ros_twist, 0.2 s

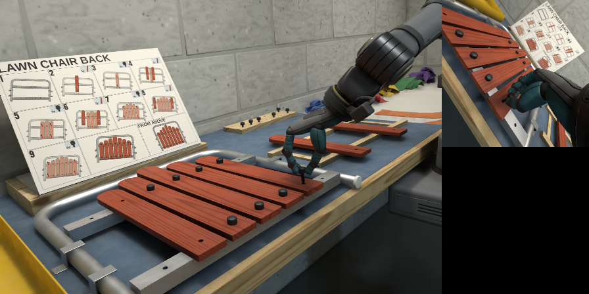R 185 512 70, 10 3 -99, 95 29 10, 8, tips 13 29 104, 20 50 105, 5 50 105. Base. Camera -167 1004 289, 73 -63 -27, -67 -73 -10

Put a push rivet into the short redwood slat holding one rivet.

twist: {linear: {x: 0.000, y: 0.001, z: -0.026}, angular: {x: 0.00, y: 0.00, z: 0.00}}
gripper: {position: 0.000}
thumb: {thumb_x: 0.000, thumb_y: 0.000, thumb_z: 0.000}
index: {index_x: 0.000, index_y: 0.000, index_z: 0.000}
middle: {middle_x: 0.000, middle_y: 0.000, middle_z: 0.000}
cmd_vel: {linear: {x: 0.000, y: 0.000}, angular: {z: 0.00}}
